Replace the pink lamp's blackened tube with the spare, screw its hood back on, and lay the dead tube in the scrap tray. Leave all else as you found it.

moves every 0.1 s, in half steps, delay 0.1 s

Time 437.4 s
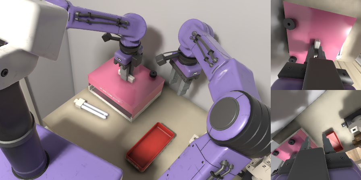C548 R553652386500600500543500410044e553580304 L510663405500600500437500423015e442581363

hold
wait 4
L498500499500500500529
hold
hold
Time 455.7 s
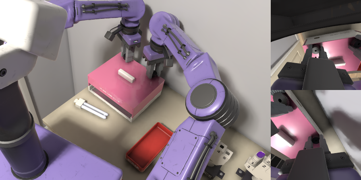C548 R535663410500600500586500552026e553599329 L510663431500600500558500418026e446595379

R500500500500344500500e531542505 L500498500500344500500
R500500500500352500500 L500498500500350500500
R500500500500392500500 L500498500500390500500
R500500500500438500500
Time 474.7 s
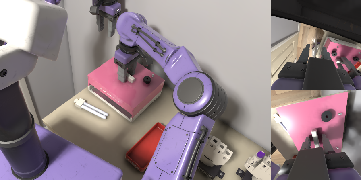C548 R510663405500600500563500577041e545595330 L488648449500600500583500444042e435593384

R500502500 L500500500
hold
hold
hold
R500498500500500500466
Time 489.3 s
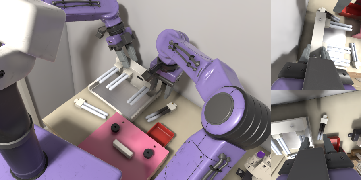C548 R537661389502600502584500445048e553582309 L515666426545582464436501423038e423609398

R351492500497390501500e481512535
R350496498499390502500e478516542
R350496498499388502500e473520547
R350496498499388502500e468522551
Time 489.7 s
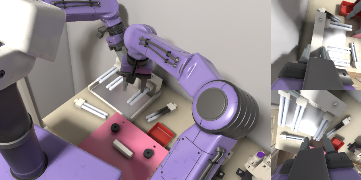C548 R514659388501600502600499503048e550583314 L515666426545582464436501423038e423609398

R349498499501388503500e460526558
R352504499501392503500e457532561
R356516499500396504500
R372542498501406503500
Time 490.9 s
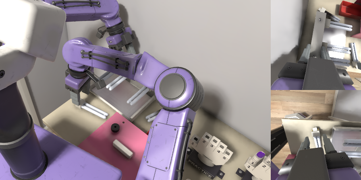C548 R471675387497600501544500590048e536598336 L515666426545582464436501423038e423609398

hold
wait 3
R503520504
R504538502
R504552502
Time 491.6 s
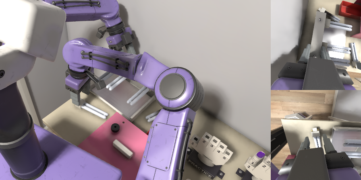C548 R471676388497600502544500590048e536598336 L515666426545582464436501423038e423609398

R502554501
R501544503
R501534503
hold
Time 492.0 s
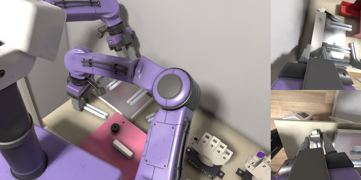C548 R471684388497600501544500590048e535601338 L515666426545582463436500423038e423609398

R502510501
hold
hold
hold
R501502503500500500467
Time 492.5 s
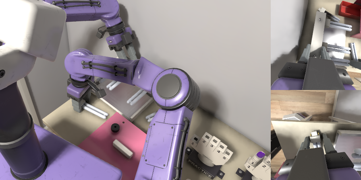C548 R471686387497600501544500590048e535602338 L515666426545581463436500423038e423609398

hold
hold
hold
R502496501
R502470501e505494494
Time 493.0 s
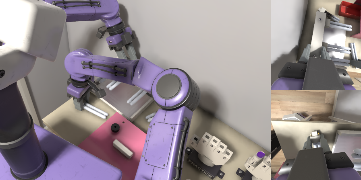C548 R471686388497600502544500590031e535602338 L515666426545581463436500423038e423609398

R502438501e506480485
R505402503500504500500e506466476
R511378506498510499500e503454468
R526368511498528499500e503446461
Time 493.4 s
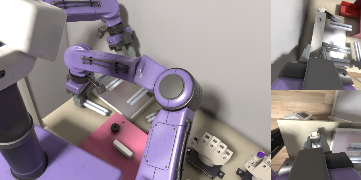C548 R472678388497600502545500589031e536599336 L515666426545581463436500423038e423609398

R544370519497550501500e501444455
R571384528497576501500e503446452
R590402536496598500500e502452454
R603424541496614500500e501460460
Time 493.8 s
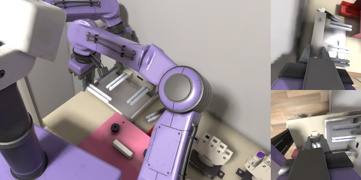C548 R477658390497600502564500577031e537591329 L515666426545581463436500423038e423609398

R610442544496622498500e497468467
R614454546496624498500
R616462545496626498500
R616478545498626499500
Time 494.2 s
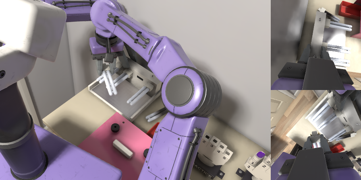C548 R494647396498600501597501524031e537585324 L515666426545581463436500423038e423609398

R613500544499624497500e496498500
R597540540499608497500
R578580532499586497500
R551614520499554497500
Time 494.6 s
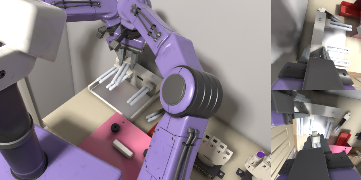C548 R512646403499600500591501458031e536584323 L515666426545581463436500423038e423609398

R527628512501530498500
R511620506
R504600502
R502566501
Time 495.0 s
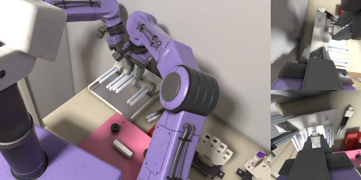C548 R518664405500600500577500437031e536588327 L515666426545581463436500423038e423609398

R502536501
hold
hold
hold
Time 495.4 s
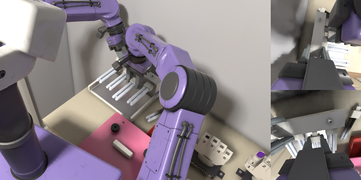C548 R518672405500600500577500436031e536590328 L515666426545581463436501423038e423609398

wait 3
R501502503
hold
hold
R503502506
R508502511
R511502513
R514502516
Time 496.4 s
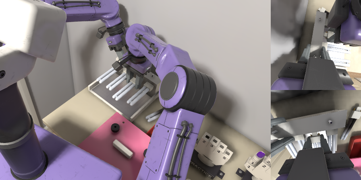C548 R518672406500600500577500437031e536590329 L515666426545581463436501423038e423609398

R516502517
R517502520 L500512500
R517502520e510518512 L499512497
R516500522 L496512495
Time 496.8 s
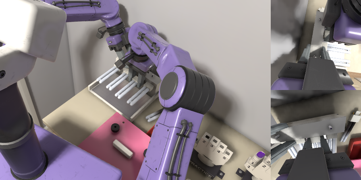C548 R520672408500600500577500437031e537592330 L515666426545581463436501423038e423609398

R515502519 L495512493
R516502522 L493512492
R516502522
R513502518
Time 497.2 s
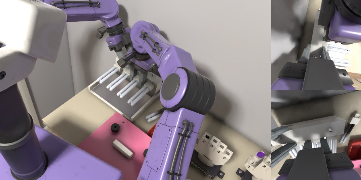C548 R522672409500600499578500438031e538594332 L515666426546582465438501422038e422609398

R508500511 L497512492
R503500504 L499510493
R500500500 L500506496
R496500498 L502502496
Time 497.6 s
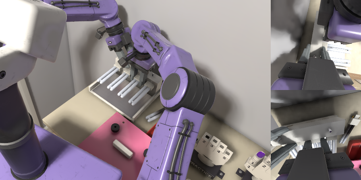C548 R522672410499600499579500438031e538594332 L515666427546582466439502421038e422608398

R495500497
hold
hold
hold
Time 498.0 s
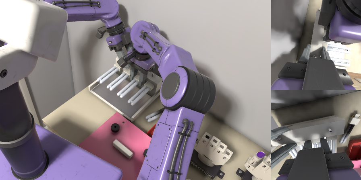C548 R522672410500600499578499437031e538593331 L515666427545582464438500422038e423609398

R500500500500500500500
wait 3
R500500500500500500510 L501500498500502500514
R500500500500500500509
hold
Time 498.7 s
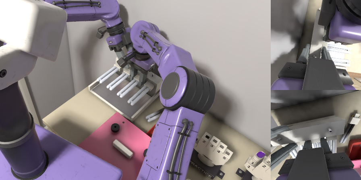C548 R522672410500600499577499437036e538593331 L515667426545582464437500422052e423609398

hold
R501498498 L500498500
R499474497502500501500 L500476500
R497442496 L500444500
R495406484502492501500 L497406501498496504500
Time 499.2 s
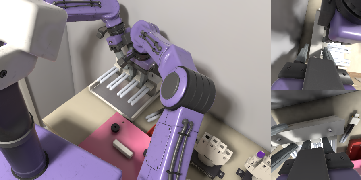C548 R522672410500600499577499437040e538593331 L515666426544582464437500423052e423609398

R491382466500480500500 L491382504497488510500
R488388433500460500500e523444431 L478384516493466526500
R483406403500440500500e539442412 L461400531489440542500
R482440375500424500500e559448397 L445432544486416556500
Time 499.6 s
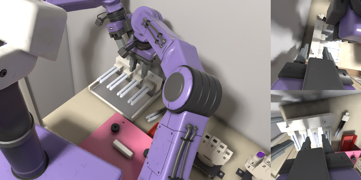C548 R520656405500600500583500444040e538586324 L514650428543583465442496419052e424603395

R479468360500414500500e568460393 L437462551488400561500
R476488352498408499500e575476392 L433490555490390562500
R474498348498406499500e576490398 L432508557496386559500
R475504346498406499500 L432520557501382555500
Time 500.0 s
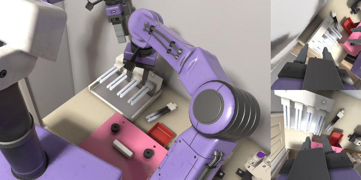C548 R517648385500600501599500483040e548579308 L505642435529593477491479403052e429597389

R475506346498406499500 L432526557507382551500
R475508349498408499500e572524411 L433526555512384545500
R477510355497410501500e580542429 L437526551515392540500
R479524364497414501500e579554444 L453518538513418527500
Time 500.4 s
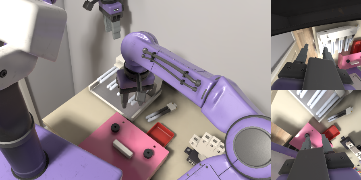C548 R513649361500600501594499534040e559580292 L494645444511599492556487418052e432594386

R480542374497420501500e571554456 L472510524509452516500
R486562402498438499500e552546475
R490572434498458499500e535536494
R495562463
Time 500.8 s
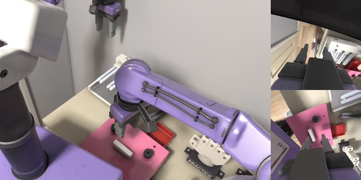C548 R510654341500600501571499570040e571587284 L488648449500600500582500443052e435593384

L499502502500500500500
R498518495
hold
hold
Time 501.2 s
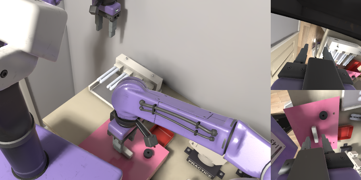C548 R510661337500600500564500577040e573590284 L488648449500600500583500444052e435593384

hold
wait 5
R499498497
hold
hold
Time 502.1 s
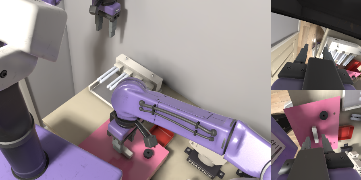C548 R510662337500600500564500577040e573590284 L488648449500600500583500443052e435593384

hold
R498500499
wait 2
R500524500
R500546500
R501556498
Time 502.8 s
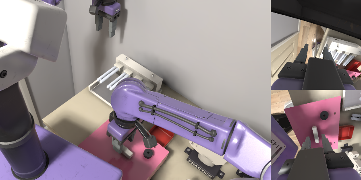C548 R509662336500600500564500577040e573590284 L488648449500600500583500443052e435593384

R501548498
R501528498
R499514497
hold
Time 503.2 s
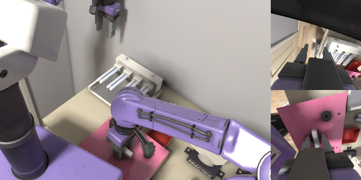C548 R509670336500600500564500577040e574591288 L488648449500600500583500443052e435593384

hold
hold
R499500502500500500468
hold
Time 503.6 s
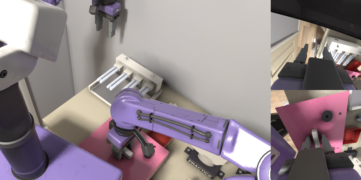C548 R509671336500600500564500577040e574592288 L488648449500600500583500443052e435593384

hold
R500500500
R500496500
R500472500
R500442500e501494476
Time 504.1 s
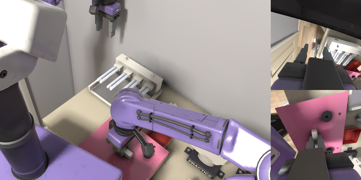C548 R509671336500600500564500577015e574591288 L488648449500600500583500443052e435593384

R500410500
R500394500
R500394509
R499404520
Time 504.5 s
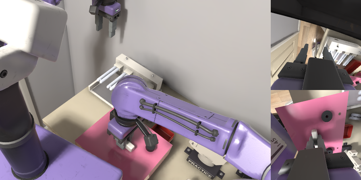C548 R510657336500600500564500577015e573590283 L488648449500600500583500443052e435593384

R500424538
R501442559
R500458581e476486553
R501470602
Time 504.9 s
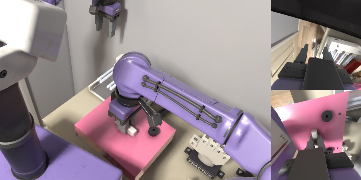C548 R510645342500600500564500577015e569586283 L488648449500600500583500443052e435593384

R501474623502498501500
R502476639
R501476648e453500602
R502476650e447506605
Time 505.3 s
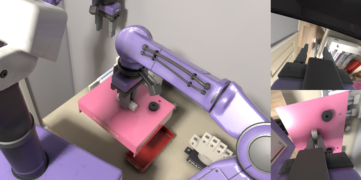C548 R510641362500600499563501577015e564584295 L488648449500600500583500443052e435593384

R501476652e441514607
R502476650e434520603
R502476639e433524598
R503482624503498499500
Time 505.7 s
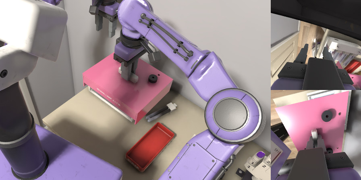C548 R510637386500600499563501577015e555586312 L488648449500600500583500443052e435593384

R501494605
R503512585
R501536562
R502558539
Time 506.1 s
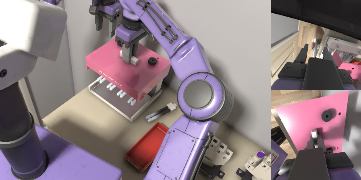C548 R510637402500600500562500578015e545590325 L488648449500600500583500443052e435593384

R500580521
R501596507e523532517
R502594501
R500584500
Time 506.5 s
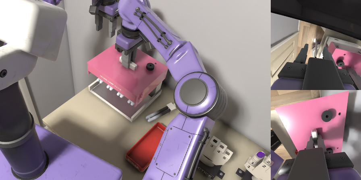C548 R511650406500600500563500578015e545595329 L488648449500600500582500443052e435593384

R498556499
R498530499
hold
hold
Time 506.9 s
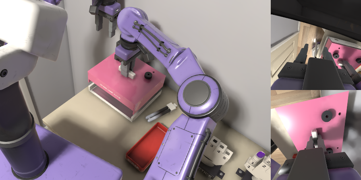C548 R510659406500600500563500578015e548598331 L488648449500600500583500443052e435593384

hold
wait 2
R499506497
R499514497
R501520498
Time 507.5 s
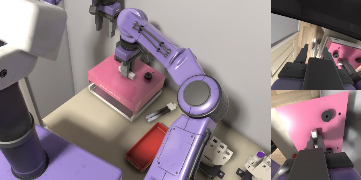C548 R510660406500600500563500578015e548598331 L488648449500600500583500443052e435593384

R501520498
R501514498
hold
R498502499
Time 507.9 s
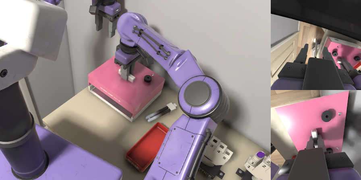C548 R511663406500600500563500578015e548599331 L488648449500600500583500443052e435593384

hold
R500500500
hold
hold
R500500500499500502529 L501500498500500500492
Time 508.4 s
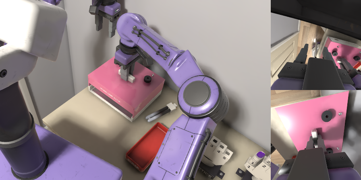C548 R511663406500600500563500578015e548599331 L488648449500600500583500443052e435593384

hold
hold
hold
R501484498500498500500 L507494486500490500500
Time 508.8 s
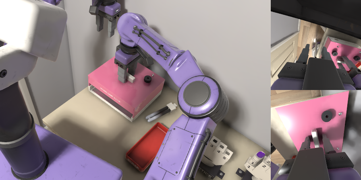C548 R511663406500600500563500578044e548600331 L488648449500600500583500444044e435593384

R505454498500496500500 L521482464500472500500
R520422497500482500500e505486487 L541472436500450500500
R539404494500460500500 L556462412500432500500
R565416492500434500500 L566476397500422500500
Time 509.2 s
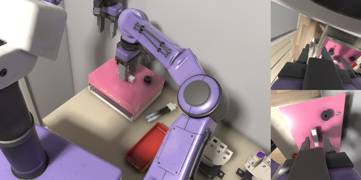C548 R511658406500600500560501580044e548598330 L491646445500600500589500454044e436591381

R589446490500412500500 L567502395500420500500
R593494490500408500500 L558542411500430500500
R579546492500422500500e568552486 L543582436500448500500
R553580494500446500500e560558493 L525602461498468499500
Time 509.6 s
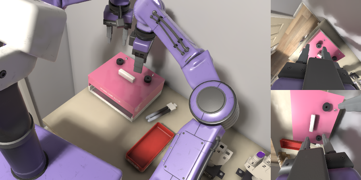C548 R523647404500600500524500597044e555599327 L501645429500600501600500494044e441584370

R529594497 L510604481
R512578499501486498500 L501580494
R503550499 L499550497
hold
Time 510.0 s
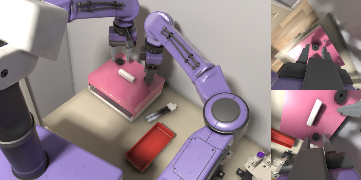C548 R530660404500600500500500600044e563608326 L504660424500600500600500508044e445585368

hold
R500502500
hold
hold
hold
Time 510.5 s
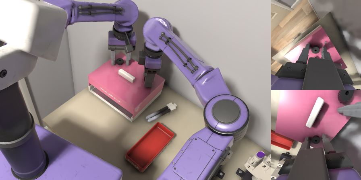C548 R530663403500600500499500600044e563609326 L504663424500600500600500508044e445586368

hold
hold
R500500500500500500473 L500500500500500500473
hold
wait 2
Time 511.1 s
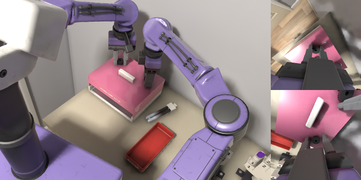C548 R530663403500600500499500600044e563609326 L504663424500600500600500508025e445586368

hold
hold
R502490501 L501492503
R503476504 L503476504
R509468514 L510470515
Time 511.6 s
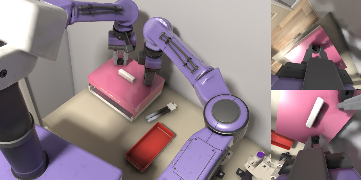C548 R530663404500600500499500600025e563609327 L504663424500600500600500508025e445586368

R518474525 L521472525
R526488536 L527488535
R530504541 L531504539
R525512534 L528512533
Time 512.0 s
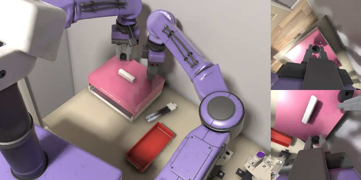C548 R533659407500600500499500600025e561608328 L507659428500600500600500508025e447588370

R515512519 L517514520
R507510508500506500500 L507512508503506499500
R502512501500514500500e504510502 L502512501503514499500
R500512500500526500500 L500512500500526500500
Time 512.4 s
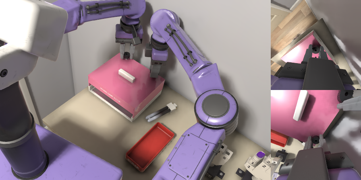C548 R536661411500600500501500600025e559610330 L510661431500600500600500506025e450594374

R500516500500534500500 L500514500500534500500
R500512500500556500500 L500516500499558502500
R498508499500588500500 L500510500500590500500
R500506500500618500500e485472494 L499508502500618500500
